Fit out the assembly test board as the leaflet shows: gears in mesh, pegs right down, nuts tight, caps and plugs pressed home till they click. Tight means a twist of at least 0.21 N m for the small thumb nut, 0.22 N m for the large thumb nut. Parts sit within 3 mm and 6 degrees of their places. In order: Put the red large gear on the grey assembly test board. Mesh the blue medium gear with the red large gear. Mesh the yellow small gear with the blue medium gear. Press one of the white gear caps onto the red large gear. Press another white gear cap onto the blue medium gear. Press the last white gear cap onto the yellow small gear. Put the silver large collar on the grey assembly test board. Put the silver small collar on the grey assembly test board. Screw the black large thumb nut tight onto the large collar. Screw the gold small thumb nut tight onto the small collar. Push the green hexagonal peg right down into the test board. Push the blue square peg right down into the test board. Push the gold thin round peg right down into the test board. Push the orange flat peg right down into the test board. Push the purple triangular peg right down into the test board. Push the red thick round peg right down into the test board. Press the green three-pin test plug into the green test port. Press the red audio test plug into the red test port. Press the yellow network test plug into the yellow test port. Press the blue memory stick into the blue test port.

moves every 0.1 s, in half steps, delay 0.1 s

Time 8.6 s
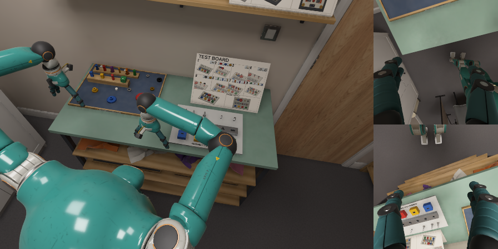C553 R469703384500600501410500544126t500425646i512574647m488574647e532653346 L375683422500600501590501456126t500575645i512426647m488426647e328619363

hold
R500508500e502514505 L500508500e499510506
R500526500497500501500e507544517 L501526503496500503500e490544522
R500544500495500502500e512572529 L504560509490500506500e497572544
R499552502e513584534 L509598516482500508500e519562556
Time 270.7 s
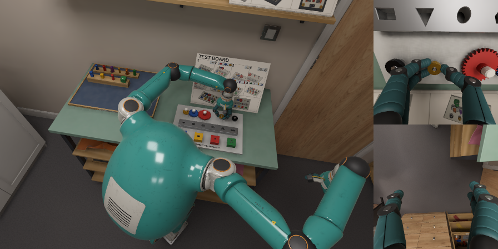C553 R628703324500600500518500598126t500425646i512574647m488574647e576659273 L559746456500600501402500520017t500517645i512483646m488482647e487687476

L498498499500492500500t500501500i500499500m500499500
L500500500500486500500t500502500i500498500m500499500
L500500500500470500500t500503500i500498500m500498500
L500500500500450500500t500504500i500497500m500497500
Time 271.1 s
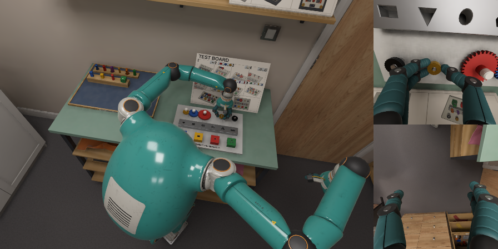C553 R628703324500600500518500598126t500425646i512574647m488574647e576659273 L559746456500600501401500513022t500519646i512481647m488479647e487687476

L500500500500424500500t500505500i500496500m500497500
L500500500500404500500i500496499m500498499
L501500498500394500500t500502500i500498500
L501500498500392500500m500500499
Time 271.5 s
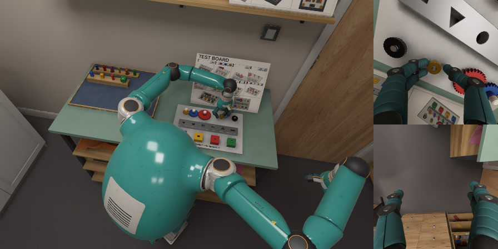C553 R628703324500600500518500598126t500425646i512574647m488574647e576659273 L559746456500600501408501460030t500524646i512477647m488476647e487687476

L503500499500394500500
L503500499500394500500i500501500e500492500
L503500499500394500500m500500501
L500500500500394500500
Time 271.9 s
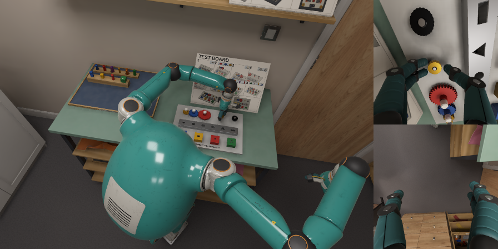C553 R628703324500600500518500598126t500425646i512574647m488574647e576659273 L560746455500600501467501406031t500524646i512476647m488477646e488687476

L500500500500392500500
L502500501500394500500
L502500501500394500500
L502500501500392500500
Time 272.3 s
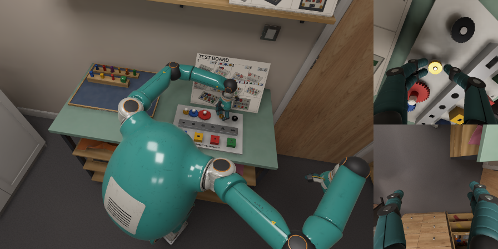C553 R628703324500600500518500598126t500425646i512574647m488574647e576660273 L560746455500600501545501411031t500524646i512477647m488476647e488686476

L501500503500392500500
L499500502500392500500
L499500502500392500500
L499500502500398500500
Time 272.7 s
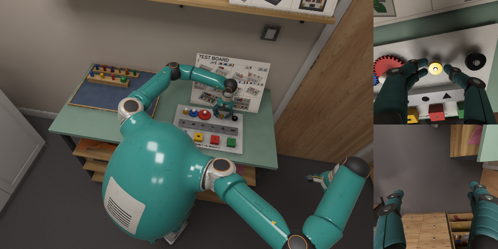C553 R628703324500600500518500598126t500425646i512574647m488574647e576660273 L560746456500600501596500472031t500524646i512477647m488476647e488686476

L499500502500418500500
L499500502500440500500
L500500500500464500500
L500500500500480500500
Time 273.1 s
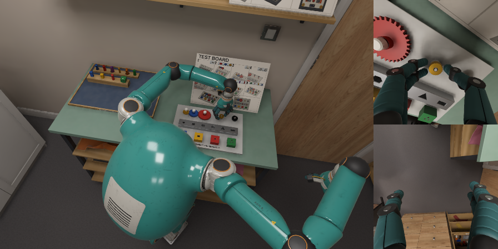C553 R628703324500600500518500598126t500425646i512574647m488574647e576660273 L560746456501600501594499534031t500524646i512477647m488476647e488686476

hold
hold
L503498499
L504498500
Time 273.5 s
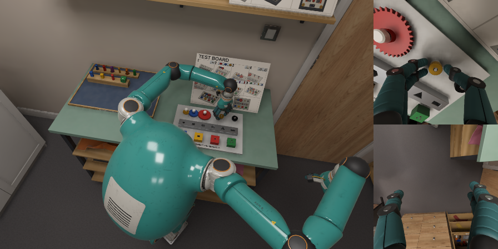C553 R628703324500600500518500598126t500425646i512574647m488574647e576660273 L560746456501600501590499543031t500524646i512477647m488476647e488686476

hold
hold
hold
Lt500495500i500506500m500506500
hold
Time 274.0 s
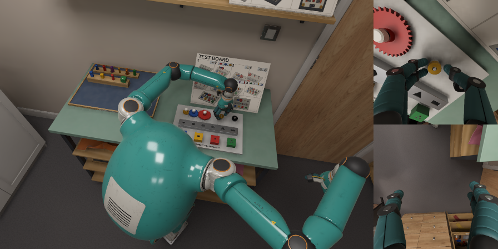C553 R628703324500600500518500598126t500425646i512574647m488574647e576660273 L560746456501600501590499543030t500524646i512477647m488477647e488686476

Lt500495500i500506500m500506500
Lt500495500i500506500m500501500
Lt500495498i500504498m500505498
Lt500486494i500511495m500513495
Lt500477489i500518492m500520492
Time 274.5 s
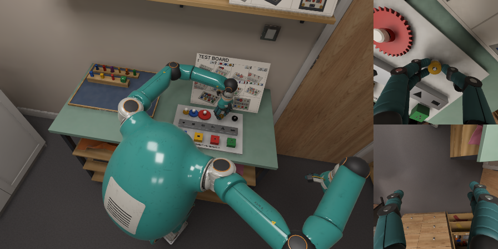C553 R628703324500600500518500598126t500425646i512574647m488574647e576660273 L560746456500600501591499542020t500519646i512482647m488481647e488686476

Lt500475487i500520491m500522491
L500498500500512500500i500520492
L500498500500534500500
L500498500500558500500t500476488
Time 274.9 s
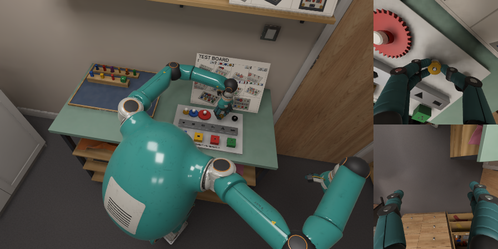C553 R628703324500600500518500598126t500425646i512574647m488574647e576660273 L560746456500600501593499536017t500517645i512483646m488482646e488686476

L501498498500582500500
L501498498500594500500e501494498
L501498498500598500500
L501498498500598500500
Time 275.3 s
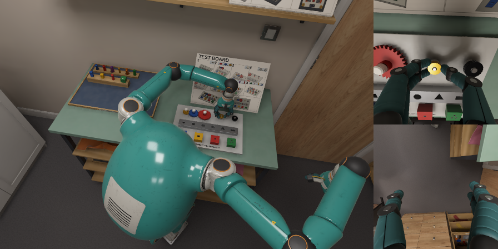C553 R628703324500600500518500598126t500425646i512574647m488574647e576659273 L560746456500600501596500474017t500517645i512483646m488482646e489686476

L500498500500598500500
L500498500501598498500
L500498500501598498500
L500498500500600500500
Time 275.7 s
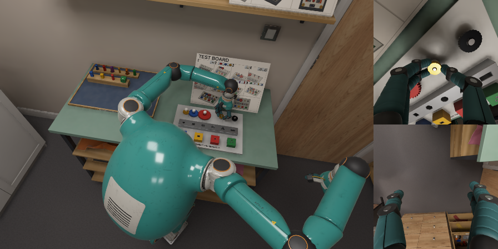C553 R628703324500600500518500598126t500425646i512574647m488574647e576659273 L560746455500600501553501415017t500517645i512484646m488482646e489686476

L500498500500600500500
L500498500498598499500
L500498500498598499500
L500498500500592500500
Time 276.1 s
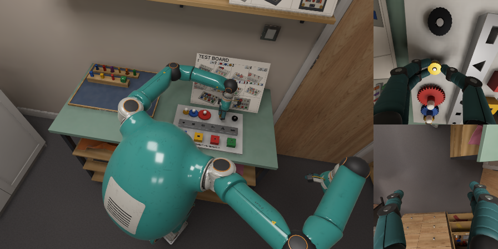C553 R628703324500600500518500598126t500425646i512574647m488574647e576659273 L560746455500600501480501402017t500517645i512484646m488482646e488687476

L500498500500582500500
L500498500500568500500
L502498501500552500500
L502498501500534500500
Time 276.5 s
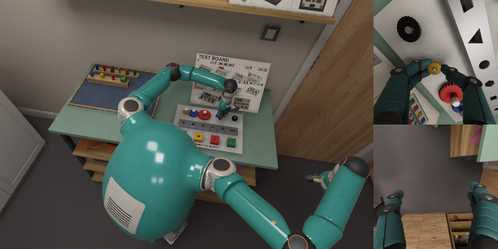C553 R628703324500600500518500598126t500425646i512574647m488574647e576659273 L560746455500600501430501429017t500517645i512484646m488483646e488687476

L502498501500516500500
hold
hold
L500498500500524500500
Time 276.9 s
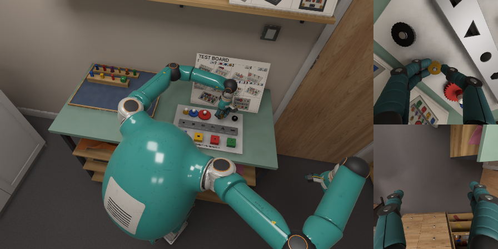C553 R628703324500600500518500598126t500425646i512574647m488574647e576659273 L560746455500600501422501438017t500518645i512484646m488483646e488687476

L500498500500548500500
L502498501500558500500
L500498500500556500500
L500498500500534500500
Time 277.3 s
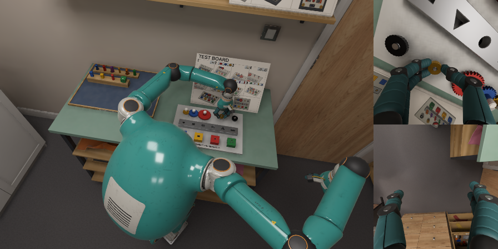C553 R628703324500600500518500598126t500425646i512574647m488574647e576659273 L559746455500600501405501468017t500518645i512484646m488483646e488688476

hold
hold
L502498501500518500500
L502498501500530500500
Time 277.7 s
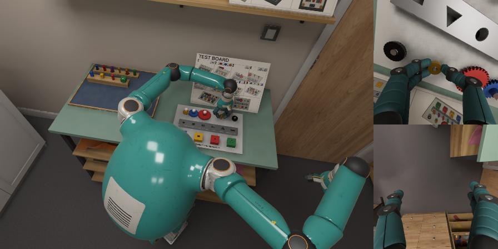C553 R628703324500600500518500598126t500425646i512574647m488574647e576659273 L559746456500600501402501479017t500518645i512484646m488483646e488688476

L500498500500522500500
hold
hold
L501498498500516500500
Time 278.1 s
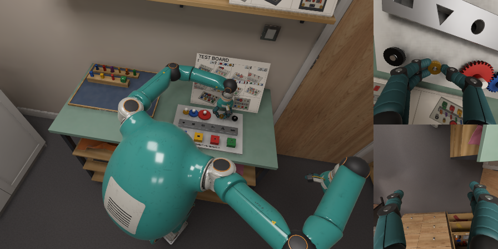C553 R628703324500600500518500598126t500425646i512574647m488574647e576659273 L559746456500600501400501491017t500518645i512483646m488483646e488688476

L501498498500530500500
L501498498500522500500
hold
hold
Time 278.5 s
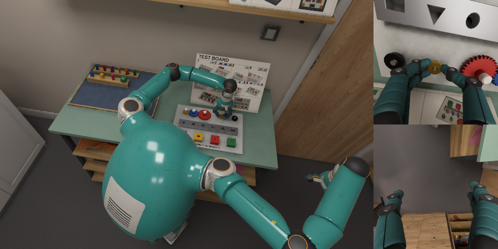C553 R628703324500600500518500598126t500425646i512574647m488574647e576659273 L559746456501600501400500504017t500518645i512483646m488484646e488688476

Lt500481492i500516494m500514494
Lt500493498i500506499m500505499
Lt500501500i500499500m500499500
L501500498t500502500i500498500m500498500
Lt500502499i500497499m500497499
Lt500503500i500496500m500496500
Lt500507500i500493500m500492500
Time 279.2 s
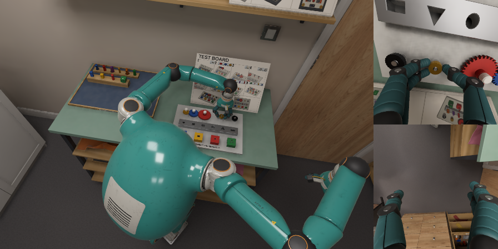C553 R628703324500600500518500598126t500425646i512574647m488574647e576659273 L560746455501600501400501505023t500521645i512481647m488481647e488688476

Lm500494500
Lt500503500
hold
L500496500
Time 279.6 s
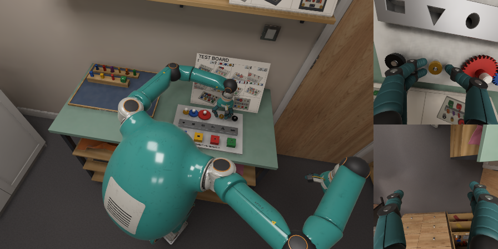C553 R628703324500600500518500598126t500425646i512574647m488574647e576659273 L560746456501600501400500505035t500527645i512475647m488475646e488688476

L500480500
L497456501
L488428500500490500500e492452502
L473410499499476502500
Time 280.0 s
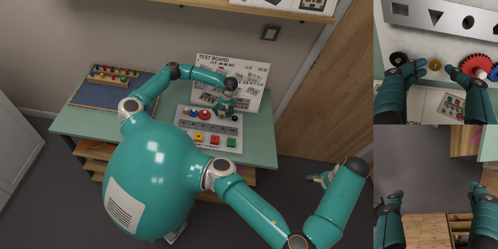C553 R628703324500600500518500598126t500425646i512574647m488574647e576659273 L559741456501600501400501505036t500527645i512474647m488474646e488685476

L445408500499460502500
L417420505500446500500
L398442515500440500500
L385460526497438501500
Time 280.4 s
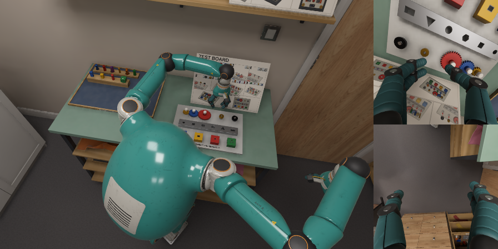C553 R628703324500600500518500598126t500425646i512574647m488574647e576659273 L548722456501600501403501477036t500527645i512474647m488474646e478674480

L384480542497438501500
L388492555499436502500
L393498567499438502500e378490511
L399500573499440502500e382488499
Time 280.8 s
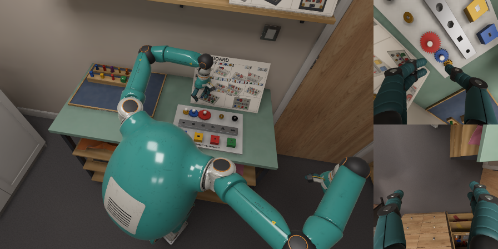C553 R628703324500600500518500598126t500425646i512574647m488574647e576659273 L523716464501600501425502434036t500527645i512474647m488474646e452670487

L404502580499438502500
L408502584499438502500
L410500585499440502500
L410500585499440502500
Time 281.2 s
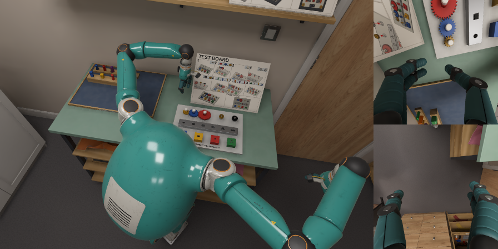C553 R628703324500600500518500598126t500425646i512574647m488574647e576660273 L501716481501600500463501407036t500527645i512474647m488474646e427669485

L410500585500438500500
L409502583502440501500e430492469
L403504577501440503500e436492467
L401506569499442502500e440498467
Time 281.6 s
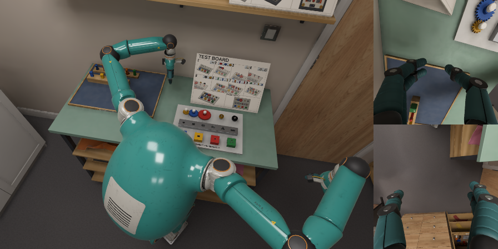C553 R628703324500600500518500598126t500425646i512574647m488574647e576659273 L478717502501600500515500401036t500527645i512474647m488474646e406668477

L402516558500450500500e444496465
L410522544502462501500
L436526526502478501500
L461530513
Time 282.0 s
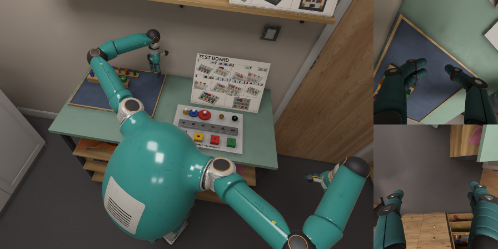C553 R628703324500600500518500598126t500425646i512574647m488574647e576659273 L459720513501600500546499411036t500527645i512474647m488474646e397668471

L484520505
hold
L500500500
hold
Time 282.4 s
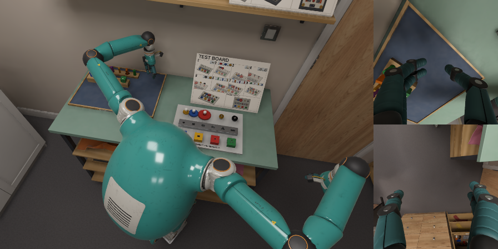C553 R628703324500600500518500598126t500425646i512574647m488574647e576659273 L454724514500600500549500413036t500527645i512474647m488474646e394668469

hold
B498504500
B494511500
B491518501
B488524501
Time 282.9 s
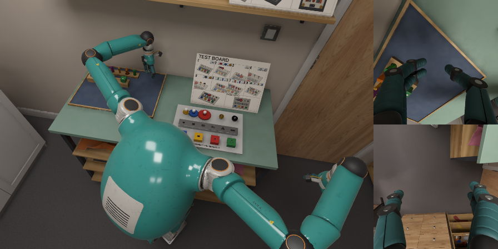C553 R625703325500600500518500598126t500425646i512574647m488574647e574659273 L451724515500600500549500413036t500527645i512474647m488474646e392668469

B485528501
B483531501
B483532501
B484531501
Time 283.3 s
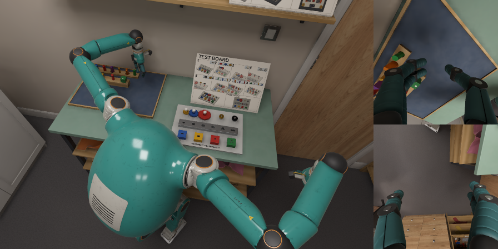C553 R611703328500600500517500598126t500425646i512574647m488574647e561659276 L436724517500600500549500413036t500527645i512474647m488474646e378668471

B486528501
B488524500
B490518500
B494512500
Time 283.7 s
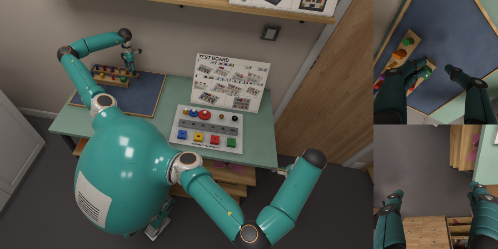C553 R597703330500600500517500599126t500425646i512574647m488574647e547659278 L422724520500600500549500413036t500527645i512474647m488474646e364668474

hold
hold
hold
hold
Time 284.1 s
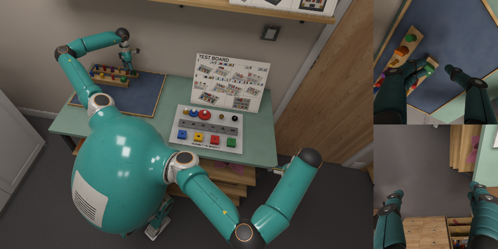C553 R596703331500600500517500599126t500425646i512574647m488574647e543659279 L420724520500600500549500413036t500527645i512474647m488474646e361668474

hold
hold
hold
hold
hold
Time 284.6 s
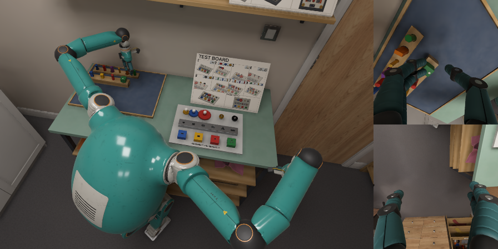C553 R595703331500600500517500599126t500425646i512574647m488574647e544659279 L420724520500600500549500413036t500527645i512474647m488474646e361668474

L502502522t500496500i500504500m500504500
L505504546i500505500
L509512571502500501500t500496500m500504500
L510522585504500502500t500497499i500503499
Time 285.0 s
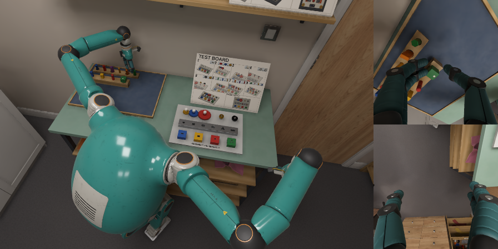C553 R595703331500600500517500599126t500425646i512574647m488574647e544659279 L421725527500600500549500413029t500524645i512478647m488477646e363669477

L508536573t500491497i500507498m500507498
L504544550t500498500i500502500m500501500
L502536526t500495499i500505499m500504499
L501524510t500504502i500497501m500498501
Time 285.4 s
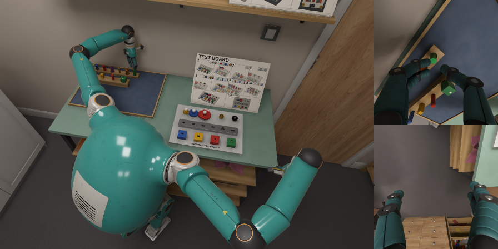C553 R595703331500600500517500599126t500425646i512574647m488574647e544659279 L422732541499600500549501413020t500518644i512482646m488481646e373674484

L501512503502500501500
hold
hold
hold
hold
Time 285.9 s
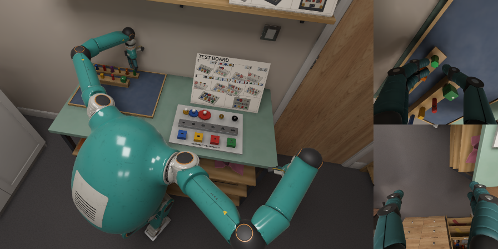C553 R595703331500600500517500599126t500425646i512574647m488574647e544659279 L422735541499600501549502413024t500521645i512480646m488480646e374675485

L498512499500496500500
L496524498498494499500
L498530499498494499500
L498528499
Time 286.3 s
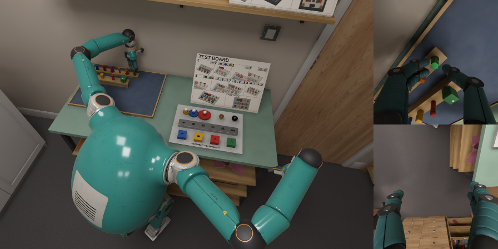C553 R595703331500600500517500599126t500425646i512574647m488574647e544659279 L422738541499600501552501414025t500521646i512480646m488480646e373675485

L500520500
L499510502
L500506500
L500504500
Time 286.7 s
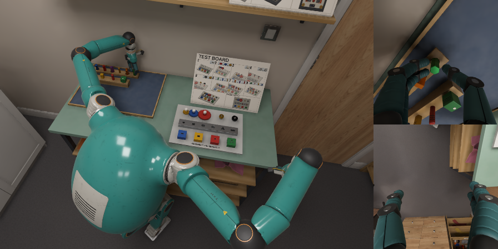C553 R595703331500600500517500599126t500425646i512574647m488574647e544659279 L422742541499600500553501415025t500521646i512480646m488480646e373677485

hold
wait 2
Lt500495500i500505500m500504500
hold
Lt500495500m500504500
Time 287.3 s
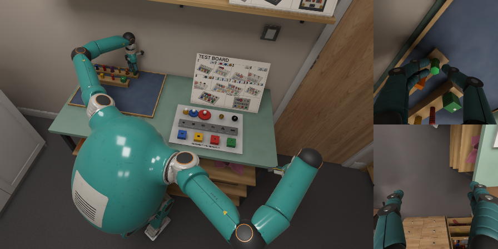C553 R595703331500600500517500599126t500425646i512574647m488574647e544659279 L422742541499600501553501415021t500519646i512482646m488481646e373677485

Lt500495500i500505500m500504500
Lt500495500i500505500m500504500
Lt500495500i500505500m500504500
Lt500500499i500501500m500505500
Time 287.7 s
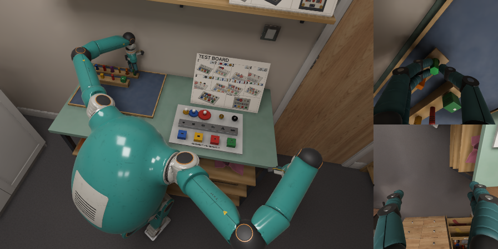C553 R595703331500600500517500599126t500425646i512574647m488574647e544659279 L422742541499600501553501415011t500514646i512487647m488486647e373677485

Lt500496498i500502499m500502499
Lt500491496i500506497m500505498
Lt500488495i500508497m500506497
Lt500491497i500507498m500505498
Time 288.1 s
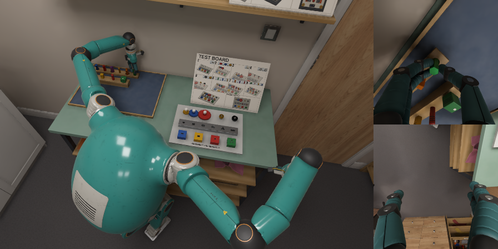C553 R595703331500600500517500599126t500425646i512574647m488574647e544659279 L422742541499600501553501415008t500512645i512488646m488487646e373677485

Lm500506498
Li500507497
hold
hold
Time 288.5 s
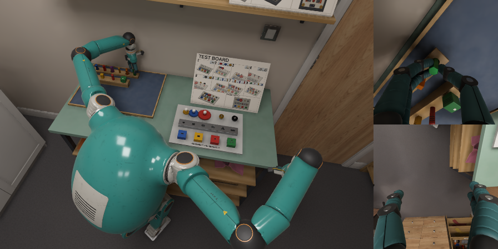C553 R595703331500600500517500599126t500425646i512574647m488574647e544659279 L422742541499600501553501415007t500512645i512488646m488487646e373677485

L500486500
L501468498
L509452491
L523444478
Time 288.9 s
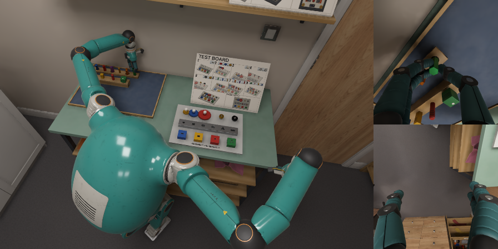C553 R595703331500600500517500599126t500425646i512574647m488574647e544659279 L422736540500600501553501415007t500512645i512488646m488487646e373675484

L548448453500496500500
L572456430500492500500e511482501
L587470415499492502500e521486507
L594484412499492502500e534492514
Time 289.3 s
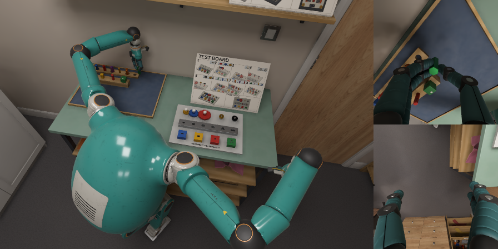C553 R595703331500600500517500599126t500425646i512574647m488574647e544659279 L434727529499600501556501417007t500512645i512488646m488487646e374672484

L594494412499492502500
L592498411500490500500m500506497
L593500409500490500500t500491496i500508497m500507497
L593500409500492500500
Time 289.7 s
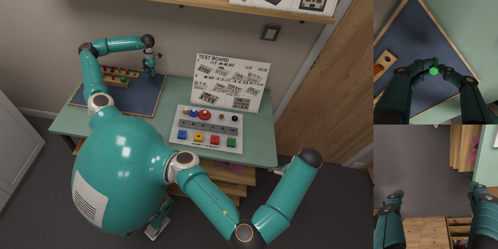C553 R595703331500600500517500599126t500425646i512574647m488574647e544659279 L455726509498600502561502421007t500512645i512488646m488488646e383672488

L594500412500492500500
L594500412500490500500e587498516
L592498411500490500500e597496510
L592500411499490502500e603498504
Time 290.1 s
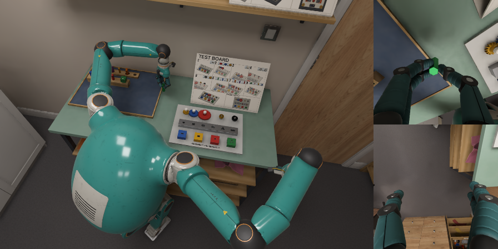C553 R595703331500600500517500599126t500425646i512574647m488574647e544659279 L476725490498600502566503425007t500512645i512488646m488488646e401672492

L592502411499490502500e609500496
L594500410500492500500e612496486
L594500412501492498500e610498478
L594500410501490498500e614496466
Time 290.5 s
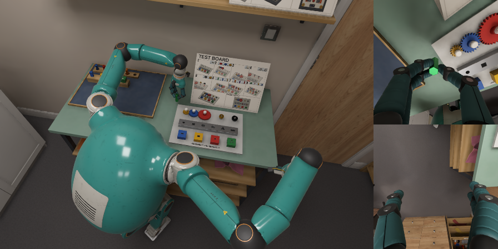C553 R595703331500600500517500599126t500425646i512574647m488574647e544659279 L497726470497600502571504430007t500512645i512488646m488488646e425672492

L593502409500490500500e613498457
L593504409502492501500e608500447
L590510415502492501500e601504441
L584518421501492498500t500490496i500509497m500507497e591508438
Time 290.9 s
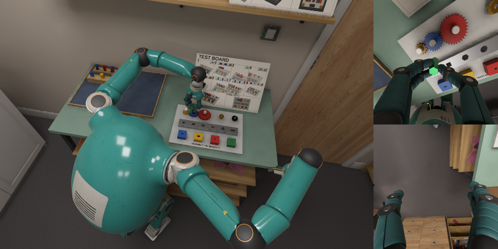C553 R595703331500600500517500599126t500425646i512574647m488574647e544659279 L518726450496600503576505435007t500512645i512488646m488488646e450671482

L567524436t500489495i500510496m500508497e567510448
L545528456
L524526477
L506520494
